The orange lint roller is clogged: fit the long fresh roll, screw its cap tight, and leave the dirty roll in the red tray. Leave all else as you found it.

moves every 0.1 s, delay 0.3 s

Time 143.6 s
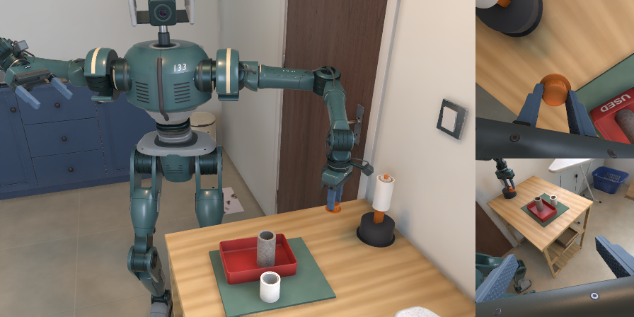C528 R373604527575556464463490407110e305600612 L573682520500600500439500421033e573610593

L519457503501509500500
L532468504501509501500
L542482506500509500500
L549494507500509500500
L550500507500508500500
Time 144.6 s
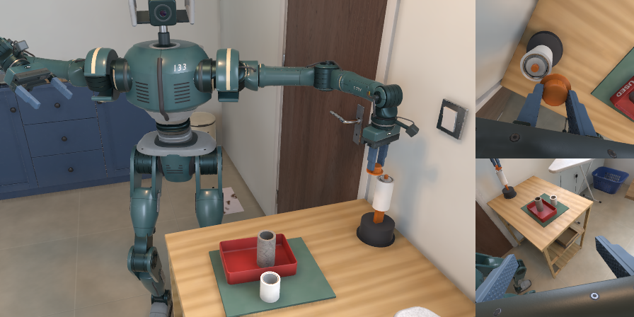C528 R373604527575555464463490407110e305600612 L606654526500600500418500443033e573607593

hold
hold
hold
L499506500
L499512500
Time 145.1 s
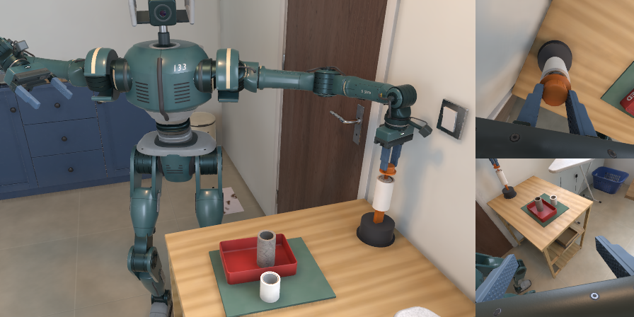C528 R373604527575555464463490407110e305600612 L612655527500600500416500445033e573610590

L499512500
L500508500500503500500
L500504501500522500500
L500501500500542500500
L500500500500551500500
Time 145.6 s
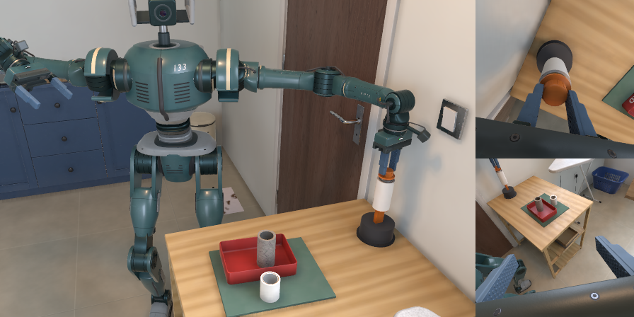C528 R373604527575556464463490407110e305600612 L612659527501600500416501446033e573609591

L500500500500553500500
L500500500500553500500
L500500500500553500500
L500500500500553500500
L500500500500553500500
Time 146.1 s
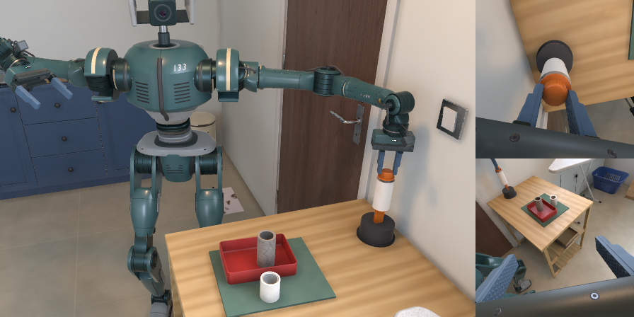C528 R373604527575556464463490407110e305600612 L612660527500600500406500533033e573609591

L500500500500553500500
L500500500500553500500
L500500500500553500500
L500500500500553501500
L500500500500553501500
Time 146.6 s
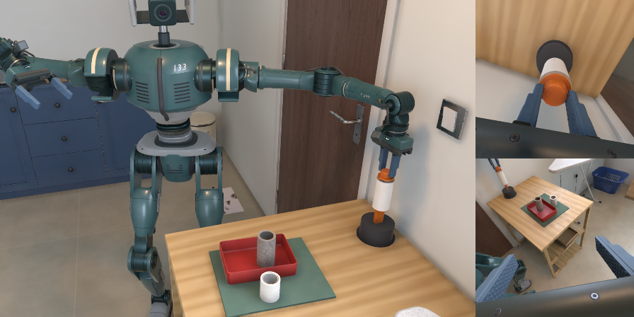C528 R373604527575556464463490407110e305600612 L612660527500600500476500597033e573609591

L499500500500550500515
L499500500500533500508
L500500500500510500500
L500500499500482500500
L500500500500461500500
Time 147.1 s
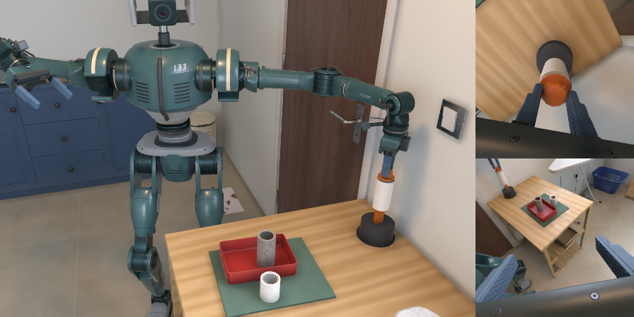C528 R373604527575555464463490407110e305600612 L612660527500600501559499581043e573610591

L500500500500452500500
L500500500500450500500
L500500500500450500500
L500500500500450500500
L500500500500450500500
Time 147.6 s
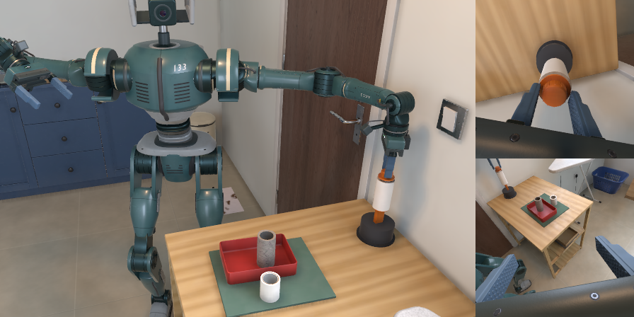C528 R373604527575555464463490407110e305600612 L612660527500600500498500600041e573610591

L500500500500450500500
L500500500500450500500
L500500500500450500500
L500500500500450500500
L500500500500450500500
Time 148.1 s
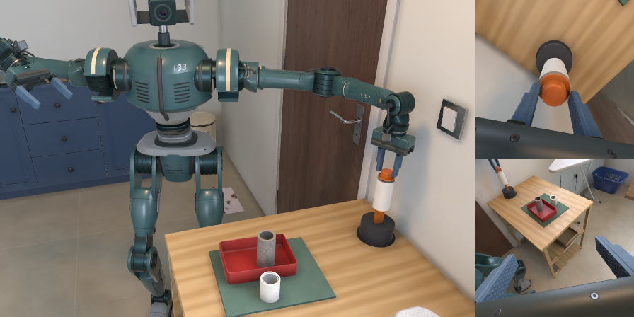C528 R373604527575556464463490407110e305600612 L612660527500600500424500565041e573610591

L500500500500450499500
L500500500500454499483
L500500500500470500500
L500500500500491500500
L500500500500518500500
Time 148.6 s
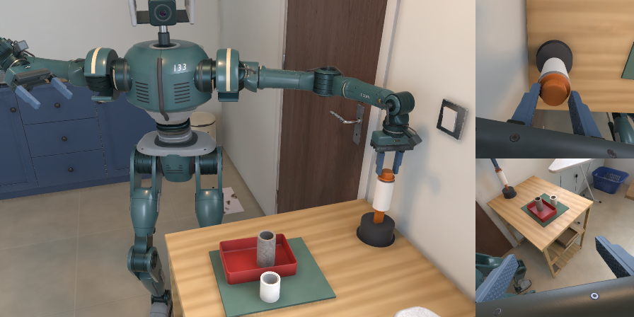C528 R373604527575555464463490407110e305600612 L612660527501600500404501471038e573609591

L500500500500539500500
L500500500500548500500
L500500500500550500500
L500500500500550500500
L500500500500550500500
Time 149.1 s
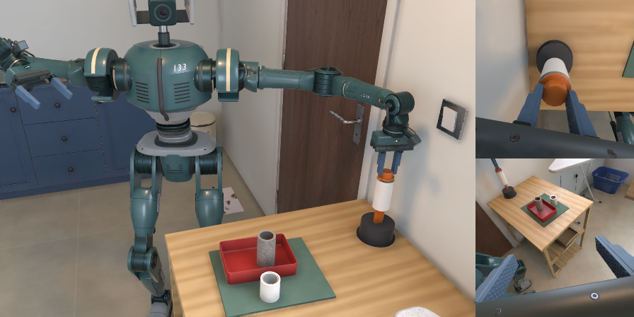C528 R373604527575556464463490407110e305600612 L612660527501600500400501498032e573610591

L500500500500550501500
L500500500500550501500
L500500500500550500500
L500500500500550500500
L500500500500550500500
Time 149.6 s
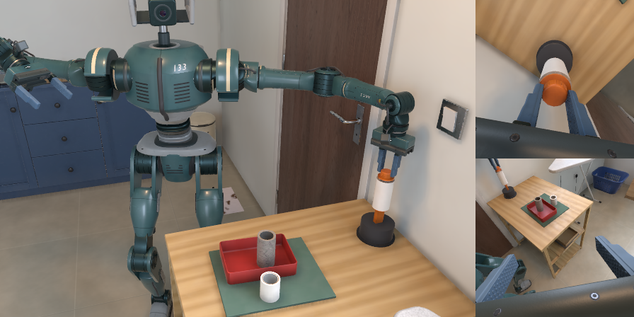C528 R373604527575556464463490407110e305600612 L612660527500600500447500585032e573610591

L500500500500550500500
L500500500500550500500
L500500500500546500515
L500500500500530500509
L500500500500509500500
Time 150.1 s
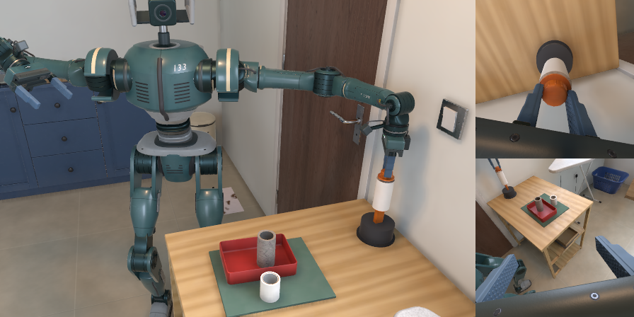C528 R373604527575556464463490407110e305600612 L612660527500600500528500596032e573610591

L500500500500482500500
L500500500500461500500
L500500500500452500500
L500500500500450500500
L500500500500450500500
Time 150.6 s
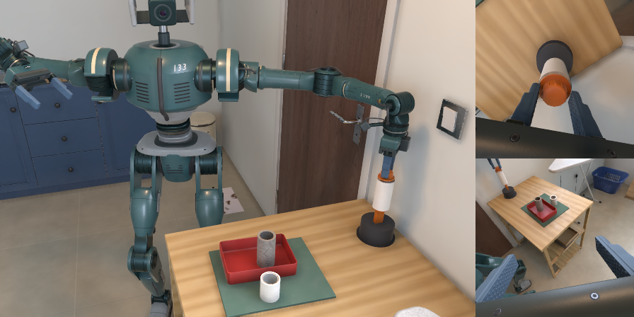C528 R373604527575556464463490407110e305600612 L612660527500600500535500594041e573610591

L500500500500450500500
L500500500500450500500
L500500500500450500500
L500500500499450500500
L500500500499450500500
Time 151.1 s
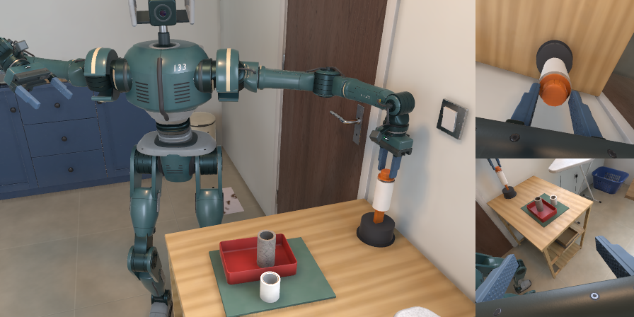C528 R373604527575556464463490407110e305600612 L612660527500600500445500584041e573610591

L500500500500450500500
L500500500500450500500
L500500500500450500500
L500500500500454500483
L500500500500470500500
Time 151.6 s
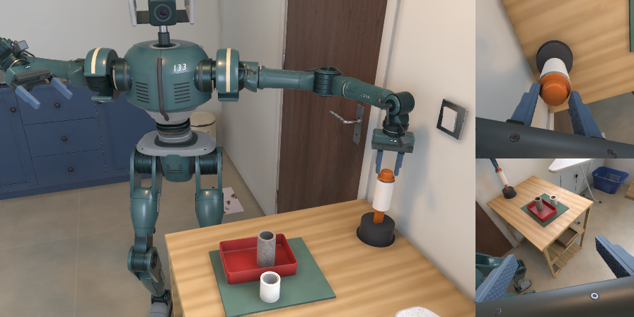C528 R373604527575556464463490407110e305600612 L612660527500600500400500505041e573610591

L500500500500488500500
L500500500500497500500
hold
hold
L500500500500521500500
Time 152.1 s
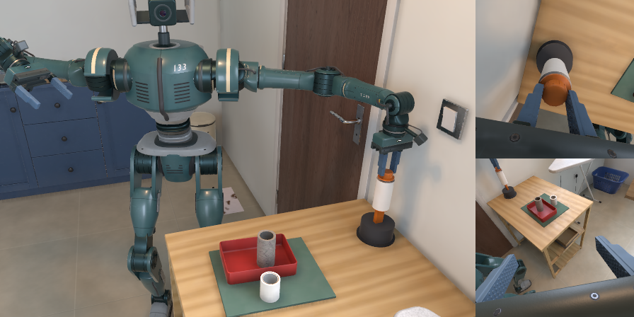C528 R373604527575556464463490407110e305600612 L612660527501600500408500460033e573610591

L500500500500542500500
L500500500500549500500
L500500500500549500500
L500500500500550500500
L500500500500550500500
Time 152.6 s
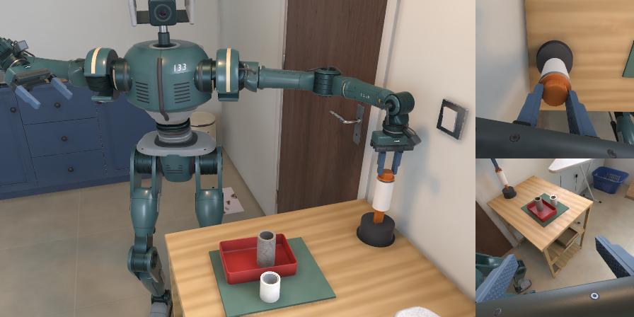C528 R373604527575556464463490407110e305600612 L612660527500600500400500508033e573610591

L500500500500550500500
L500500500500550500500
L500500500500550500500
L500500500500550500500
L500500500500550500500e501498500
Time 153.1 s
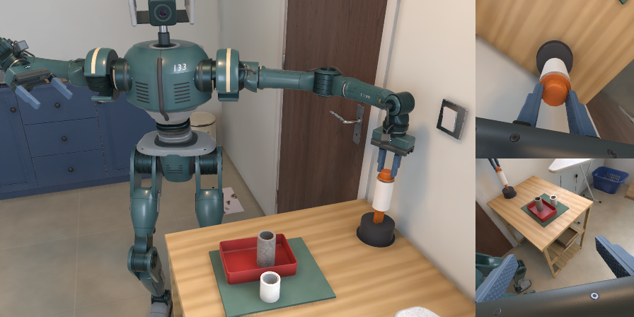C528 R373604527575556464463490407110e305600612 L612660527500600500447500585033e573610591

L500500500500550500500
L500500500500550500500
L499500500500546500514
L499500500500530500509
L500500500500509500500
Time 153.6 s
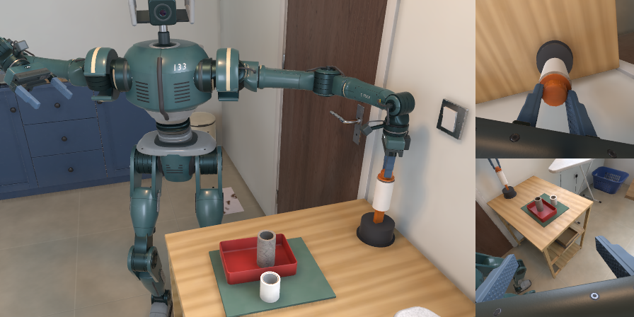C528 R373604527575556464463490407110e305600612 L612660527500600500537500593033e573609591

L501500500500482500500
L500500500500461500500
L500500500500452500500
L500500500500450500500
L500500500500450500500
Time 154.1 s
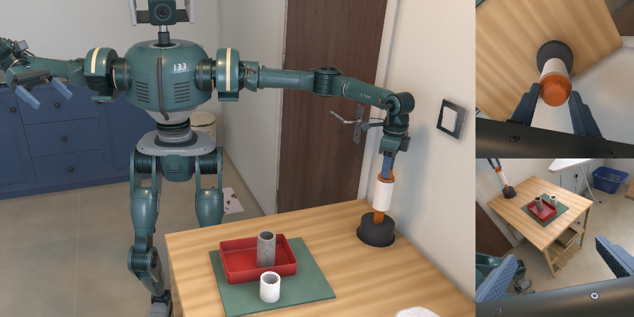C528 R373604527575556464463490407110e305600612 L612660527500600500535500594042e573609591

L500500500500450500500
L500500500500450500500
L500500500500450500500
L500500500500450500500
L500500500500450500500
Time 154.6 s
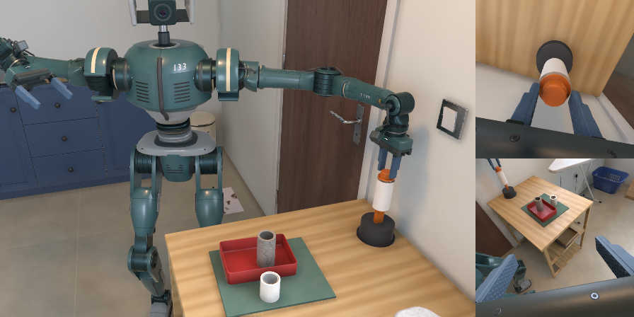C528 R373604527575556464463490407110e305600612 L612660527500600500445500584042e573609591

L500500500500450500500
L500500500500450500500
L500500500500450500500
L500500500500454500482
L500500500500470500500
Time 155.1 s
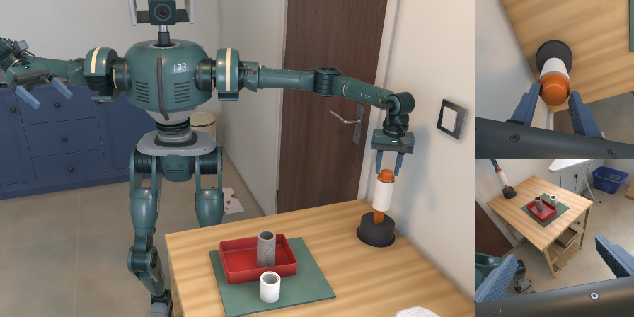C528 R373604527575556464463490407110e305600612 L612660527500600500400500505042e573609591

L500500500500491500500
L500500500500518500500
L500500500500539500500
L500500500500548500500
L500500500500550500500
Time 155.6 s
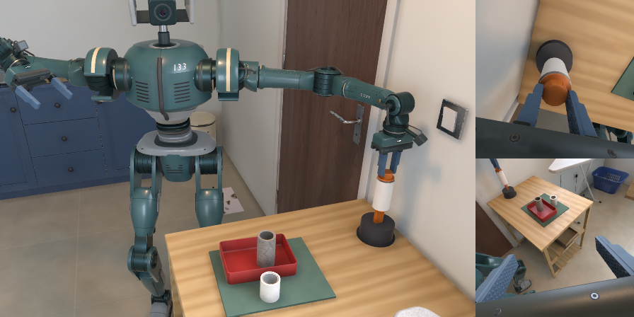C528 R373604527575556464463490407110e305600612 L612660527500600500404500472033e573609591

L500500500499550500500
L500500500499550500500
L500500500500550500500
L500500500500550500500
L500500500500550500500
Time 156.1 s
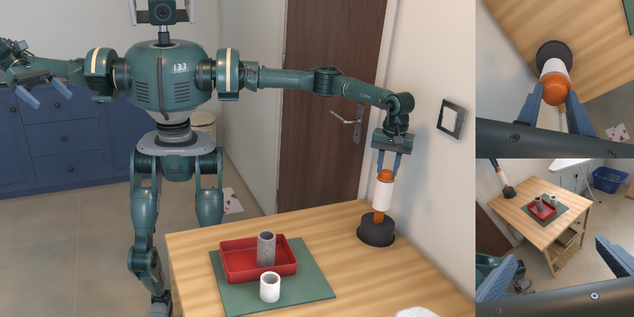C528 R373604527575556464463490407110e305600612 L612660527500600500420500559033e573609591

L500500500500550500500
L500500500500550500500
L500500500500550500500
L500500500500550500500
L500500500500546500514
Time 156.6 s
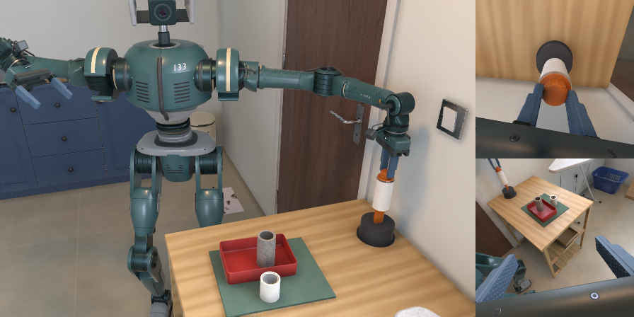C528 R373604527575556464463490407110e305600612 L612661527500600500500500600033e573610591

L500500500500530500509
L499500500500509500500
L500500500500482500500
L500500500500461500500
L500500499500452500500
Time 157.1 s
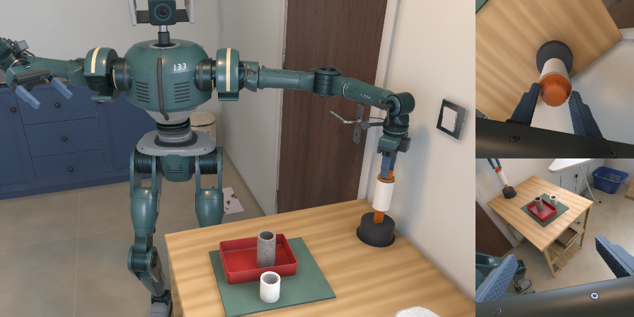C528 R373604527575556464463490407110e305600612 L612661527500600500559500581042e573610591

L500500500500450500500
L500500500500450500500
L500500500500450500500
L500500500500450500500
L500500500500450500500
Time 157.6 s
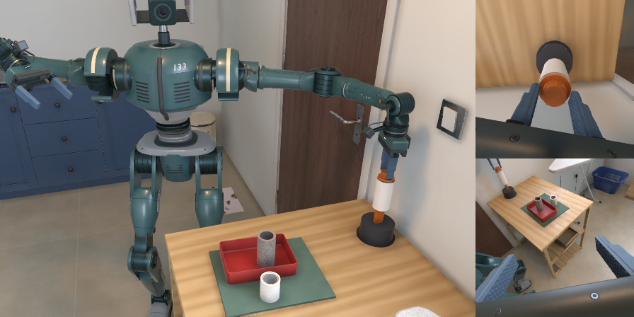C528 R373604527575556464463490407110e305600612 L612661527500600500479500598042e573610591

L500500500500451500500
L500500500500451500500
L500500500500450500500
L500500499500450500500
L500500499500450499500
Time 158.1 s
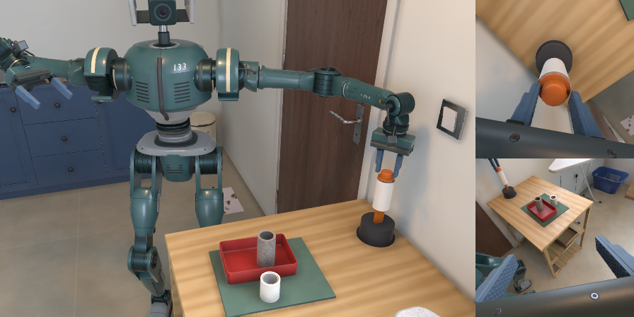C528 R373604527575556464463490407110e305600612 L612661527500600500409500542042e573610591

L500500500500453499483
L500500501500470500500
L500500500500491500500
L500500500500517500500
L500500500500539500500
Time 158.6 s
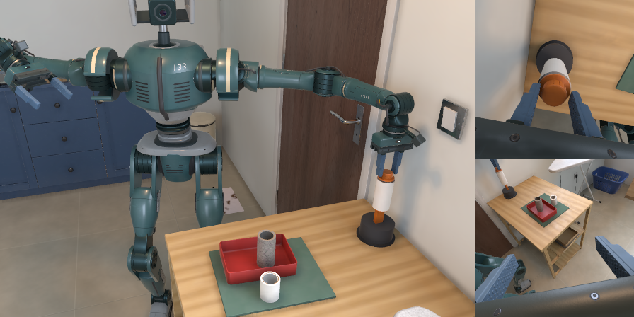C528 R373604527575555464463490407110e305600612 L612661527500600500407500463034e573609591

L500500500500549500500
L500500500500550500500
L500500500500550500500
L500500500500550500500
L500500500500550500500
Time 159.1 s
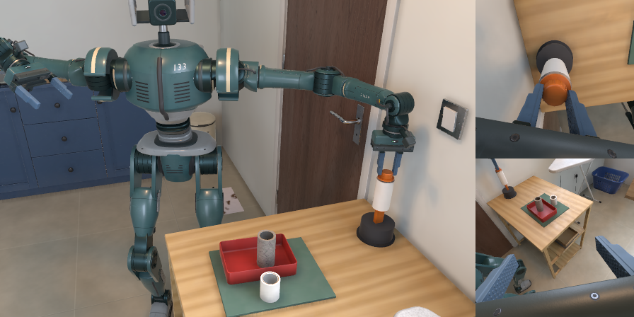C528 R373604527575556464463490407110e305600612 L612661527501600500403501526033e573609591

L500500500500550500490
L500500500500550500500
L500500500500550500500
L500500500500550500500
L500500500500550500500
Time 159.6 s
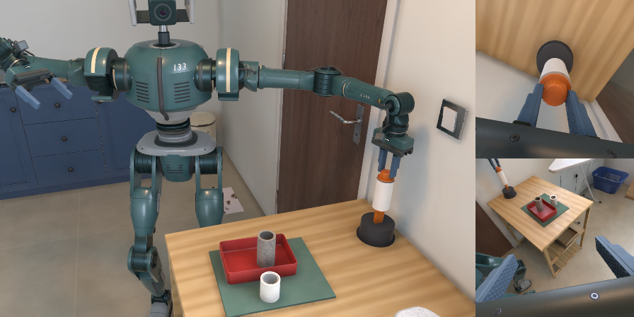C528 R373604527575556464463490407110e305600612 L612661527500600500464500593032e573609591

L500500500500549500500
L500500500500546500514
L500500500500531500509
L500501500500513500500
hold
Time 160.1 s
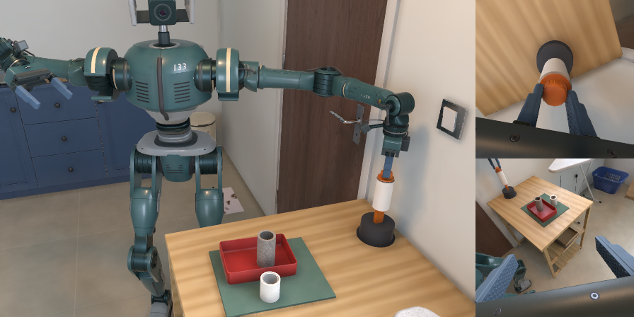C528 R373604527575556464463490407110e305600612 L612661527500600500552500586038e573610591

hold
hold
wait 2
L500500500500479500500
L500500500500458500500
L500500500500451500500
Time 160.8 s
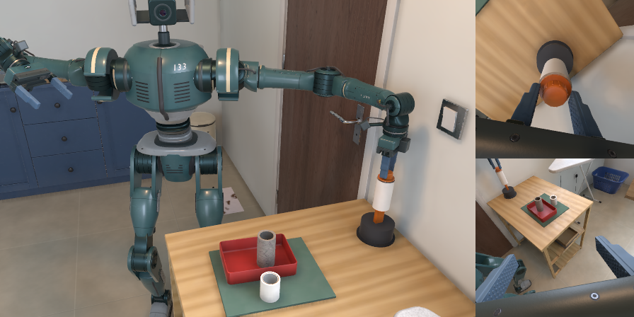C528 R373604527575556464463490407110e305600612 L612661527500600500561500579041e573610591

L500500500500451500500
L500500500500450500500
L500500500500450500500
L500500500500450500500
L500500500500450500500
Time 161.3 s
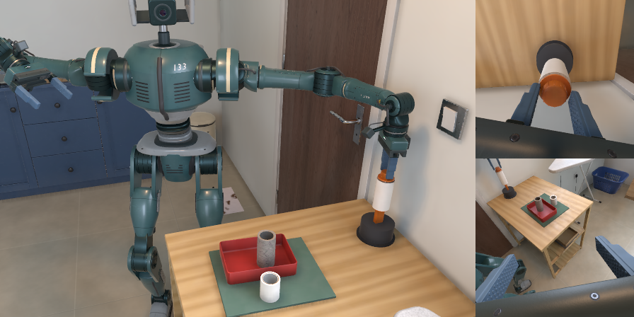C528 R373604527575556464463490407110e305600612 L612661527500600500480500598041e573610591

L500500500500450500500
L500500500500450500500
L500500500500450500500
L500500500500450500500
L500500500500450500500
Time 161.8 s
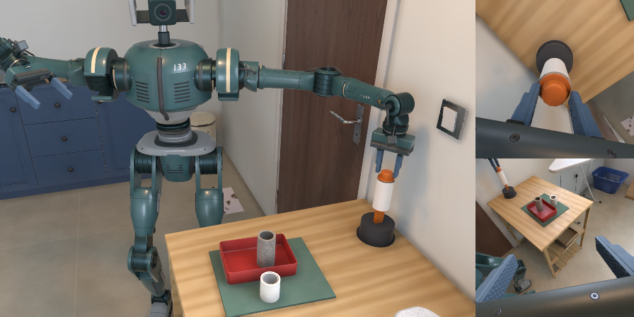C528 R373604527575556464463490407110e305600612 L612661527500600500409500542041e573610591

L500500500499454500483
L500500499499470500500
L500500500500491500500
L500500500500518500500
L500500500500539500500
